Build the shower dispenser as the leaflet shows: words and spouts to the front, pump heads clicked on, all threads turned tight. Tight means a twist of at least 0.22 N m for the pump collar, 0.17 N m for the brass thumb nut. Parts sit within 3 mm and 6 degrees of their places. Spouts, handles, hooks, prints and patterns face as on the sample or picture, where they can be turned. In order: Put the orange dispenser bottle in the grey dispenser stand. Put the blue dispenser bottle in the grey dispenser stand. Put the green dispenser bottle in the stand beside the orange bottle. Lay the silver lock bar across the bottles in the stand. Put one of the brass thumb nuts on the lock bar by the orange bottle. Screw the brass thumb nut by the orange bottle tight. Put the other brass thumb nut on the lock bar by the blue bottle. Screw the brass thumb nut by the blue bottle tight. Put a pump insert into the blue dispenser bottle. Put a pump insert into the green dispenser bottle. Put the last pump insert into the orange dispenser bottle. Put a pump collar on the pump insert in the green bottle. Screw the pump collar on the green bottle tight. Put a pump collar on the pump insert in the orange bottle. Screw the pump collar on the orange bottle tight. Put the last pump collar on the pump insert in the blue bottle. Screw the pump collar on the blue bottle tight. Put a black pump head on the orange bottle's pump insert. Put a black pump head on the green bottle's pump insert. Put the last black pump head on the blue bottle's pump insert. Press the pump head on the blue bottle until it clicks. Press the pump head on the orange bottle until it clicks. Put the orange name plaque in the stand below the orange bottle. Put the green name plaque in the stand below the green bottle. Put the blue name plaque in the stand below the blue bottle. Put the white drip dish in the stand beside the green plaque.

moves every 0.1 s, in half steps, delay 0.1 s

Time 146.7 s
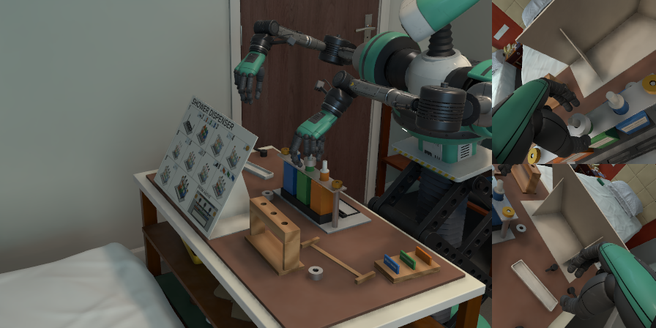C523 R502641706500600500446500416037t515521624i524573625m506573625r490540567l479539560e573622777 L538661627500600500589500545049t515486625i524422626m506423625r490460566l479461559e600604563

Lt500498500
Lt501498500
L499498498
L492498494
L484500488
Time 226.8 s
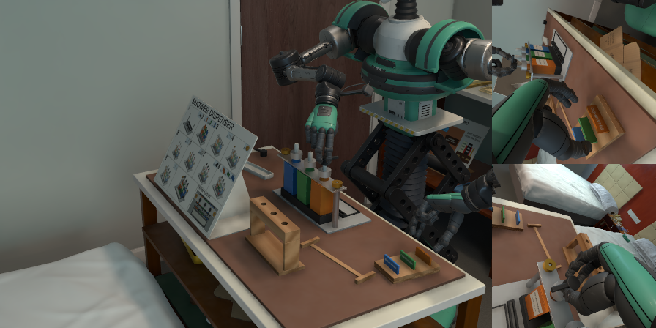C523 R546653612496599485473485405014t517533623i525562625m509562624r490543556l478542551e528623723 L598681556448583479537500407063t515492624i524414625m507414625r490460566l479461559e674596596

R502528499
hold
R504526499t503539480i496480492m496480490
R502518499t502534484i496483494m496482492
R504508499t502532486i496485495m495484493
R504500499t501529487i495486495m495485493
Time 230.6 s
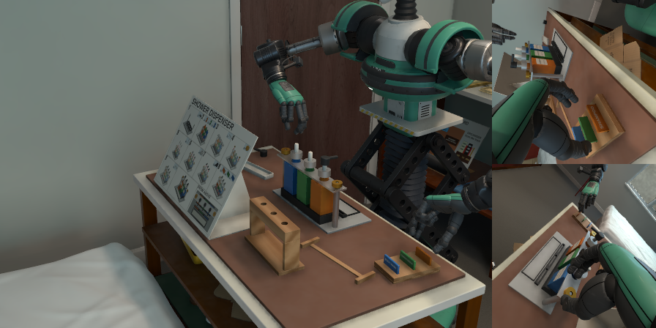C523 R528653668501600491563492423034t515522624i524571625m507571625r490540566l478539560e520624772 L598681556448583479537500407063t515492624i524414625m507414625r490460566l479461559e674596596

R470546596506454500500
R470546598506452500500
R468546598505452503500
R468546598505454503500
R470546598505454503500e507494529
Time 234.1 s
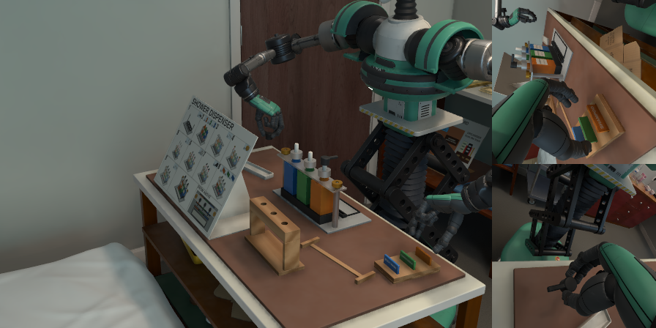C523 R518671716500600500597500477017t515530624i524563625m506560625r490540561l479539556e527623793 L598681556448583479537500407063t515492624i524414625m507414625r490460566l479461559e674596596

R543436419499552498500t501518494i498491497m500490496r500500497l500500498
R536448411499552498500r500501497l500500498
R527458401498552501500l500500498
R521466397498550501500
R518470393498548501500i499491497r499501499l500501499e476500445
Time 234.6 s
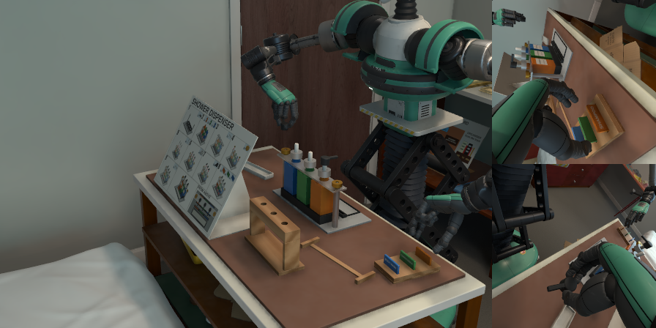C523 R527658692500600501575501434016t515530624i523563625m507560625r490541558l479539553e524623785 L598681556448583479537500407063t515492624i524414625m507414625r490460566l479461559e674596596

R518470391498548501500e476494438
R518470391498548501500
R518470393498548501500r500501499l500501499
R518470393498550501500
R518470393498550501500
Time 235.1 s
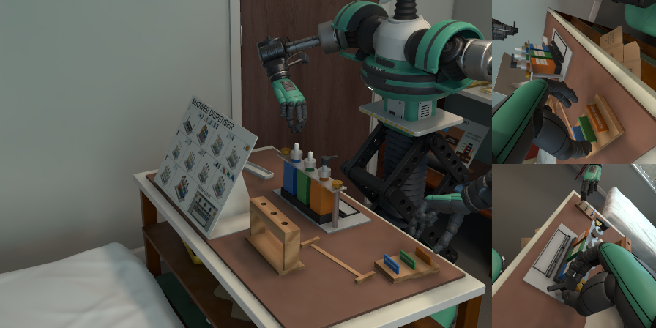C523 R532650663500600501538500408016t515530624i524562625m507560625r490542556l478541551e518621766 L598681556448583479537500407063t515492624i524414625m507414625r490460566l479461559e674596596

R518470391499548503500
R518472391499548503500
R518472391499550503500e505468398
R518474398499548503500
R514496420499542503500
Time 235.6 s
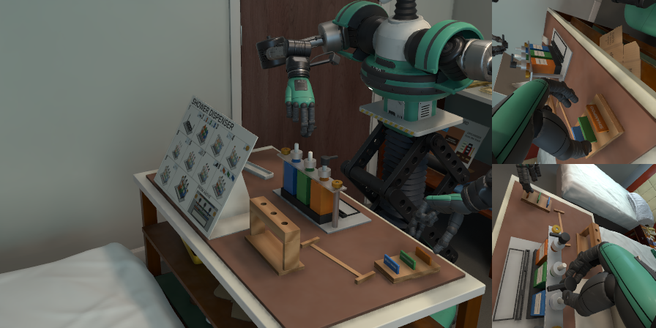C523 R537642635500600501494501400016t515530624i524563625m507560625r490542556l478541551e519614739 L598682556448583479537500407063t515492624i524414625m507414625r490460566l479461559e674596596

R510516444499536503500
R504518472499522503500
hold
hold
hold
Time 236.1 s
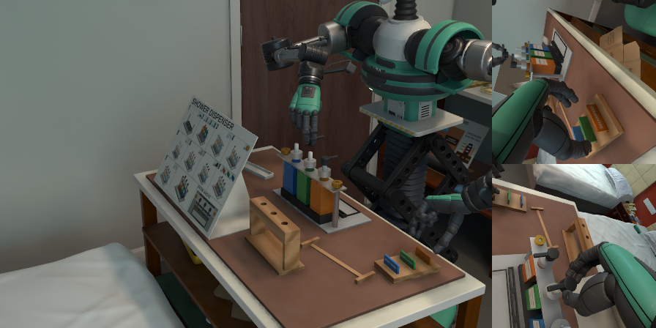C523 R538644627499600500477500403016t515530624i524563625m507560625r490542556l478541551e521614732 L598681556448583479537500407063t515492624i524414625m507414625r490460566l479461559e674596596

hold
hold
R501516502497496499500
R499532503497492497500t500517495r500501499
R499528503
R499518503
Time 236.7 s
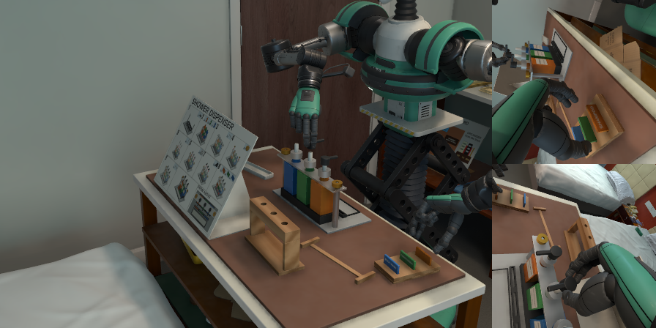C523 R538649627501600499480499402016t515530624i524562625m507560625r490543556l478541551e521617733 L598681556448583479537500407063t515492624i524414625m507414625r490460566l479461559e674596596

R500512500
R502510499
R500508500
hold
R500506500500500500500
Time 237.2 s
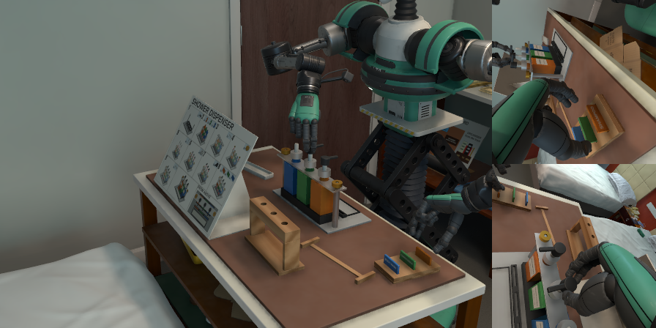C523 R538650627501600498481498402016t515529624i524562625m507560625r490543556l478541551e522618734 L598681556448583479537500407063t515492624i524414625m507414625r490460566l479461559e674596596

hold
Rt502523492i498490497m499488494r500500501
R501510502t504536484i497483494m498482491
R501516502t505542478i497480491m498479488
R500518500t505542478i497478491m500479488
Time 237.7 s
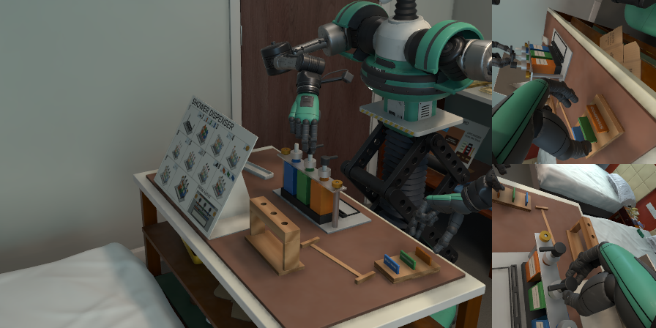C523 R539651627500600497481498402014t515531623i523562625m503558624r490543556l478541551e522618734 L598681556448583479537500407063t515492624i524414625m507414625r490460566l479461559e674596596

R498522501m502480489r500500499
R501526502
R503528501t506542477i495480491m499480489
R500532500
R500534500
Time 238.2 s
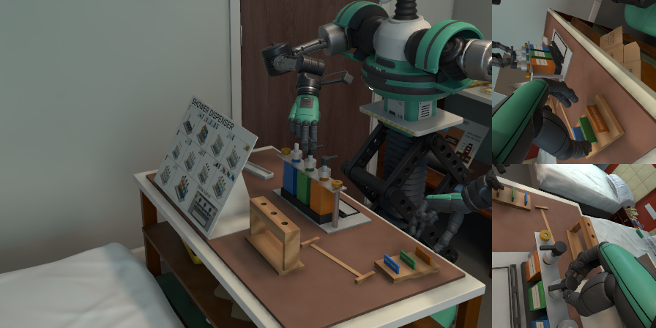C523 R538652627500600497481497402014t514531623i522562625m506559624r490543556l478541551e522619734 L598681556448583479537500407063t515492624i524414625m507414625r490460566l479461559e674596596

R500534500
hold
hold
R502518499t505537482i499481493m499482491l500501500
R502508499t504533485i499483494m499484492
R502500499t503531487i498484494m498485493
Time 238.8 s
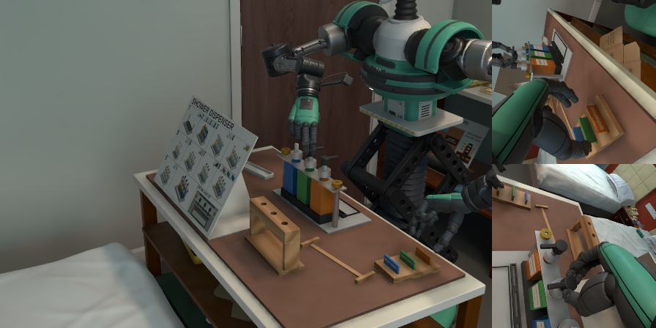C523 R538652627500600497480498402014t516531623i524562625m507559624r490543556l478542551e522619734 L598681556448583479537500407063t515492624i524414625m507414625r490460566l479461559e674596596

R502494499t502529488i497485495m498486493e497488499
R502492499t503527489i498486495m501487494
Rt503526490
Rm501488494
Rt502525491i497487496
Rm500488495
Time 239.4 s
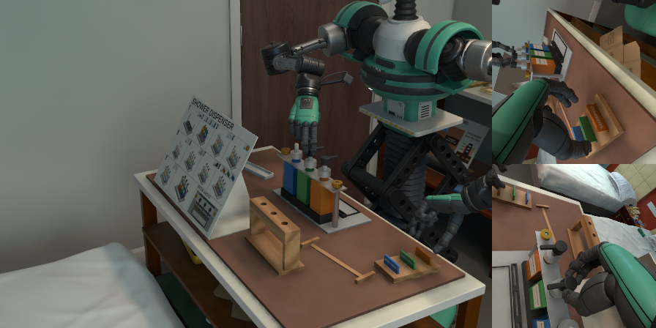C523 R538652627501600498481498402015t516531624i524563625m506559625r490543556l478542551e521618734 L598681556448583479537500407063t515492624i524414625m507414625r490460566l479461559e674596596

R503500501t502525491
R501504502500498500500
R501504502496492499500t502524491
R499504503493486498500
hold
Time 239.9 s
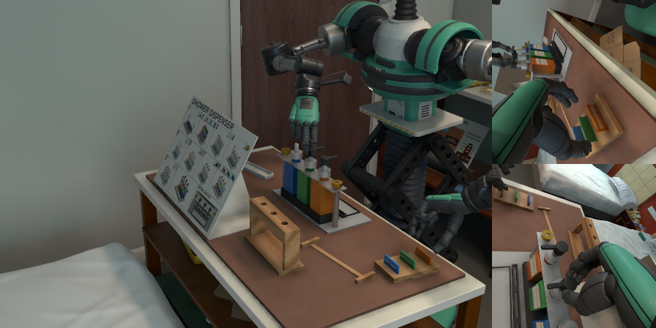C523 R538652627501600495486495401015t516531624i523563625m505559625r490543556l478542551e521619736 L598681556448583479537500407063t515492624i524414625m507414625r490460566l479461559e674596596

hold
R500502500500500500500
hold
Rt500518494i499490497m500491496
Rt500506499i500497499m500497499
Rt500499500i500501500m500501500
Rt500499500
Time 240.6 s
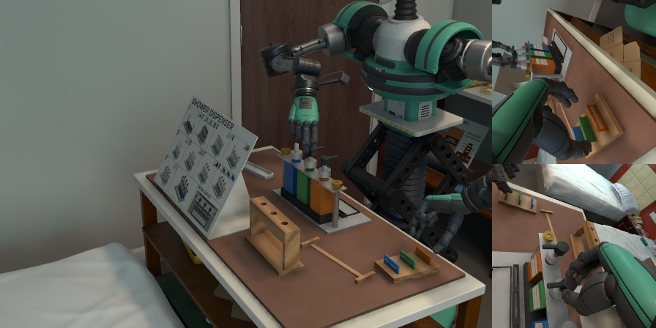C523 R538652628502600495487495401018t516529624i523564626m505560625r490543556l478542551e521619736 L598681556448583479537500407063t515492624i524414625m507414625r490460566l479461559e674596596

Rt500499500i499502500m500502500
Rt500498500i499502500m500502500
Rt500495500i500506500m500508500r500499502l500499501
Rt499493500i501507500m501513500l500500503
R500500500t499496500i501504500m501509500r500498506l500499504
Rr500499504l501498506
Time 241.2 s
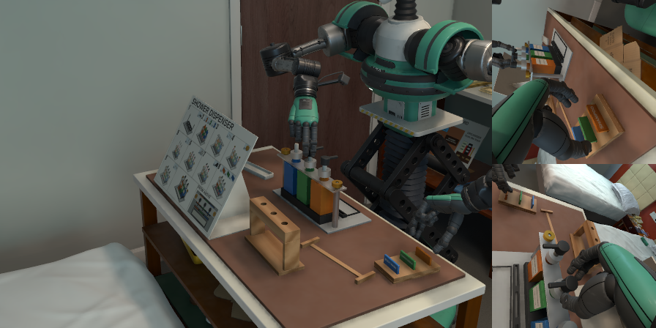C523 R538653627502600495487495401034t516522624i524572626m506572625r490541559l478541554e521619736 L598681556448583479537500407063t515492624i524414625m507414625r490460566l479461559e674596596

Rm501500500
Rr500500502l501500502
Rl500500502
Rr500500502
Rr500500502
Rr500500502l501499501
Rr500500502
R501494502500498500500
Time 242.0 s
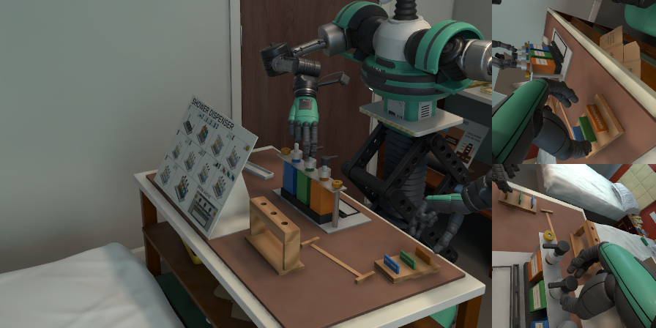C523 R538653627502600495487495401034t516522624i524571626m507572625r490541565l479539560e521619736 L598681556448583479537500407063t515492624i524414625m507414625r490460566l479461559e674596596

R499470504500494500500
R494450514501488502500
R482464548501478504500
R469488579502470506500
R462504596502466506500
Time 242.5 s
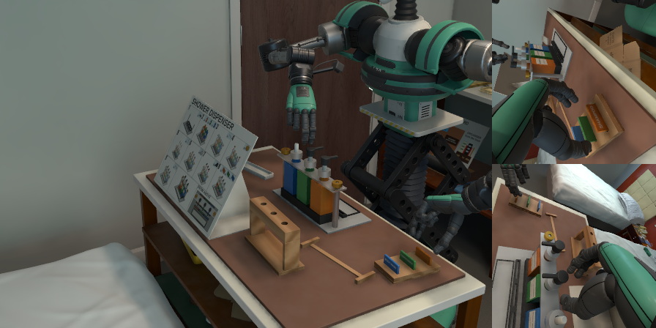C523 R535645637499600496503496400034t516522624i524571626m507572625r490541566l479539560e518617745 L598682556448583479537500407063t515492624i524414625m507414625r490460566l479461559e674596596

R460508599502466506500
R457510596502466506500
R454514592504466505500e503500581
R448518588504464505500e506498572
R443522583504464505500
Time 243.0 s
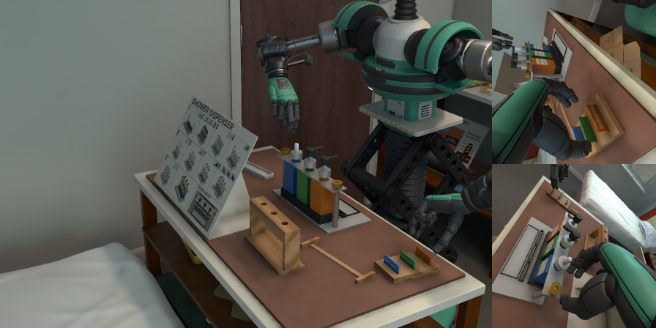C523 R522648662495600496535498406034t516522624i524571626m507572625r490541566l479539560e518618768 L598681556448583479537500407063t515492624i524414625m507414625r490460566l479461559e674596596

R435528580504464505500
R429530573504464505500
R424532564502466508500
R424536558502466508500
R421536555504466507500
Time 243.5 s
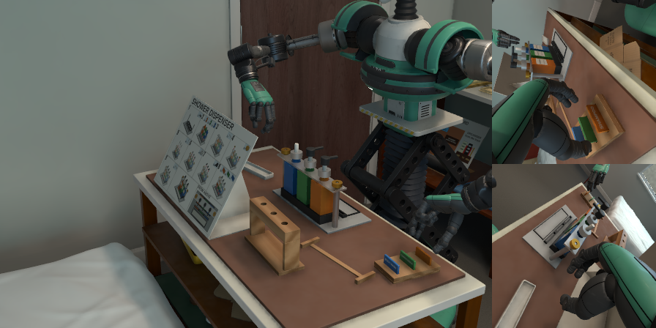C523 R503657681490599495564502423034t515522624i524571626m507572625r490541566l479539560e520620776 L598681556448583479537500407063t515492624i524414625m507414625r490460566l479461559e674596596

R420538553504466507500
R420538553502466508500
R420538551502466508500e492492475
R418536552502466508500
R420536551502466508500
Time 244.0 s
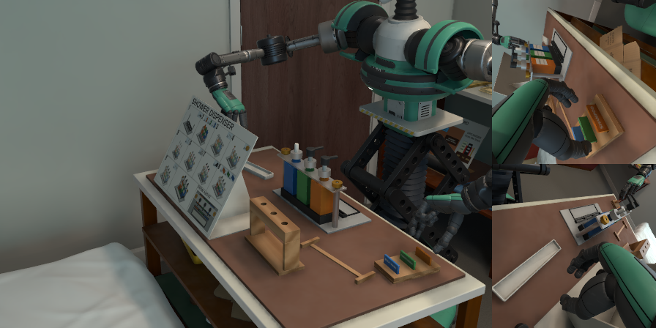C523 R480667695487599493584508447034t515522624i524571626m507572625r490541566l479539560e518620770 L598681556448583479537500407063t515492624i524414625m507414625r490460566l479461559e674596596

R427548548502466508500
R438560541503466510500
R460562525502470508500
R483558512504478505500
R495536504
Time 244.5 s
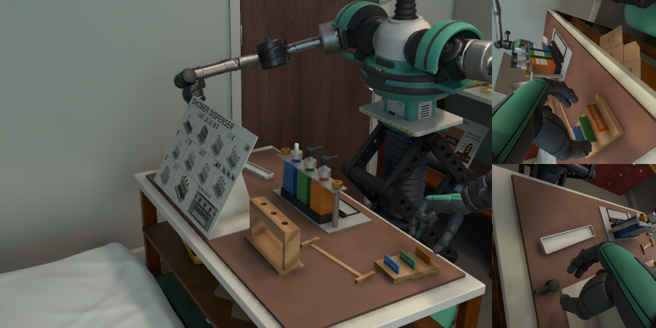C523 R467682703484598490595512472034t515522624i524571626m507572625r490541566l479539560e518621755 L598681556448583479537500407063t515492624i524414625m507414625r490460566l479461559e674596596

R500512500
R500500500
hold
R500502500
R500518500
R500534500498502501500
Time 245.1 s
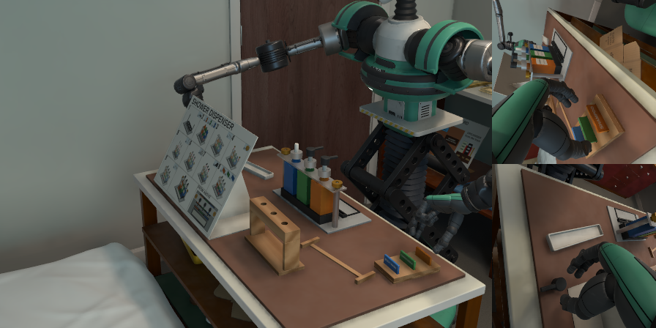C523 R466684703483598491595514473034t515522624i524571626m507572625r490541566l479539560e518622754 L598681556448583479537500407063t515492624i524414625m507414625r490460566l479461559e674596596

R500538500
R500534500t500502500i500496500m500498500
R500520500t500504500i500494500m500495500
R500508500i500494500
Rt499504500i500494499m500495500
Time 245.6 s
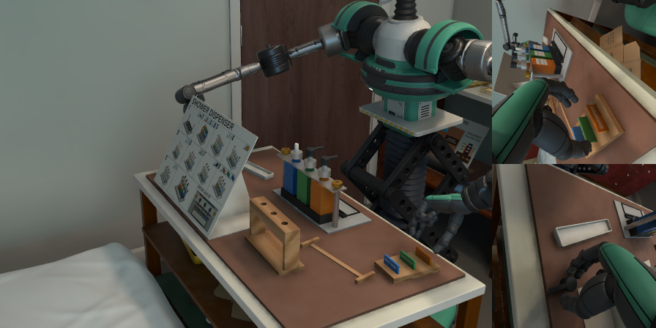C523 R466692703483598490595513472027t516525624i524567626m507568625r490541566l479539560e519624751 L598681556448583479537500407063t515492624i524414625m507414625r490460566l479461559e674596596

Rt499503500i500494499m500495500
Rt500503500i500495500m500495500
Rt500499500i500501500m500495500
Rm500498500
Rt501508499i499496499m499498499l500500499
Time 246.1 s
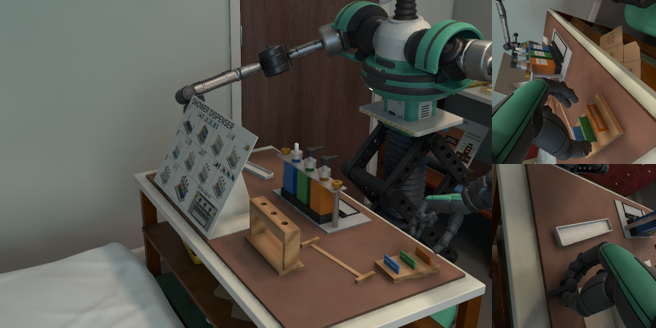C523 R466692703483598490595513472021t515526624i524563625m507562626r490541566l479539560e519624751 L598681556448583479537500407063t515492624i524414625m507414625r490460566l479461559e674596596

R500494500500502500500t501514497i499493499m499497498r500500497l500500497
R501466497500510500500t501510498i499495499l501500497
R506436494500522500500t500510497i499494498m500495498r500500497e492482555
R521416481500536500500t501512497i499493498m500494498r500500497l501501497e493480571
R537412465500546500500t501514496m500493497e500484571
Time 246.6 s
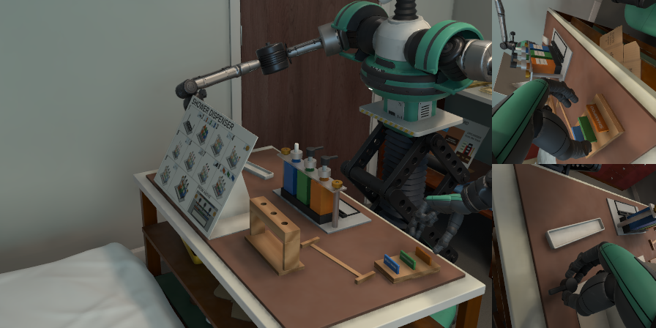C523 R467683702482598493591514461018t515529624i523561625m506562625r490541562l479539557e518621762 L598681556448583479537500407063t515492624i524414625m507414625r490460566l479461559e674596596

R555426449498548501500t501516495i499492497m500493497r500500497l500500498e502492560
R565440435497548499500t501518495i498491497m500492497r500500497l500500498
R572452429499546498500t502518494m500491496l500500498
R573458426499544498500t502515496m500493497r499501498l500501498
R575460426497544499500t501513496i499493497m500494497r499501498
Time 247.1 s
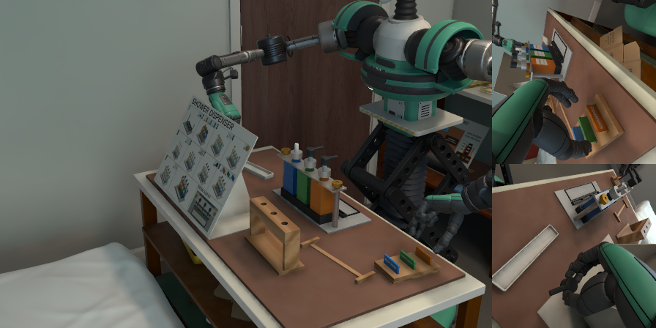C523 R484666687480598501566515426017t515529624i523561625m506562625r491541558l479540553e519620772 L598681556448583479537500407063t515492624i524414625m507414625r490460566l479461559e674596596

R574458428498544501500t501512497i499493498l500501499
R574458428498544501500m500494498r500501499l500501499e492484482
R574458428499544498500t501514496i499492498m500493498e490480470
R574460428499544498500t501516495i499491497m499492497r500502499l500501499
R574460428500544500500t502518494i499490496m499491496
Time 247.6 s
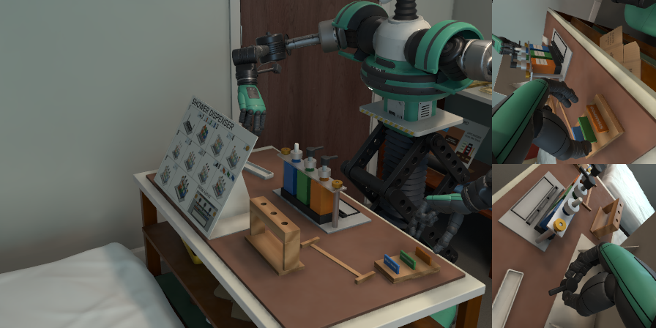C523 R504655668482598509531514406017t515529624i524561625m507562625r490542556l478541551e517616765 L598681556448583479537500407063t515492624i524414625m507414625r490460566l479461559e674596596

R574460428500544500500
R574458428498544501500i498491497
R574458428498544501500
R570464431499542498500e508470413
R554486447499538498500
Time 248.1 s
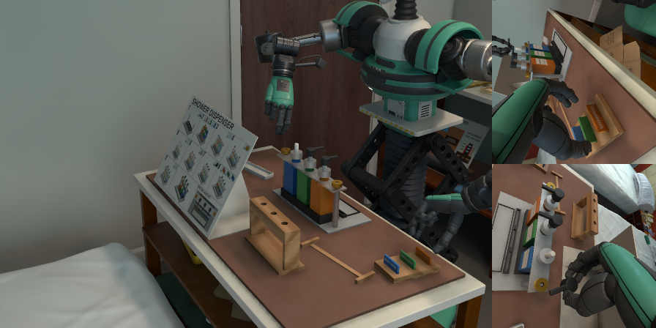C523 R524644649486598515490514401017t515530624i524561625m506562625r490543556l478542551e517610744 L598681556448583479537500407063t515492624i524414625m507414625r490460566l479461559e674596596

R536510463498532501500t501514496i498491497m500493497
R517514482498520501500t501511497i499493498m500494498
R505506496
hold
hold
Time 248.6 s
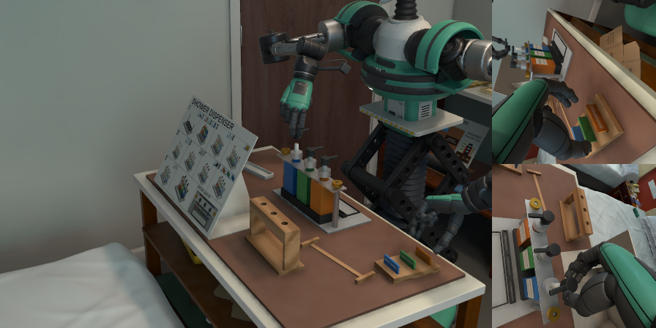C523 R531645642489598517471514405017t515529624i524561625m506562625r490543556l478542551e519610737 L598681556448583479537500407063t515492624i524414625m507414625r490460566l479461559e674596596

R499514504488504495500
R500530506479506492500
R500528506485504492500t501513497i498492497
R499518504492502496500t501512497
R501512502i498493498
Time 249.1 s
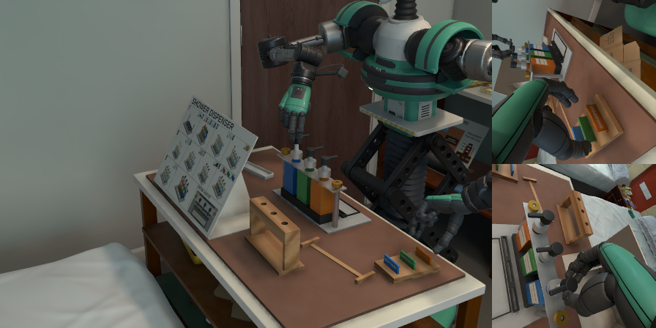C523 R531650642494600507469505405017t514529624i524561625m506562625r490543556l478542551e518616744 L598681556448583479537500407063t515492624i524414625m507414625r490460566l479461559e674596596

R502510499
Rt502514496i499493498m500494497
R500508500502500499500t502516495i499491497m500493497
Rt503518495m500492497
Ri498491497
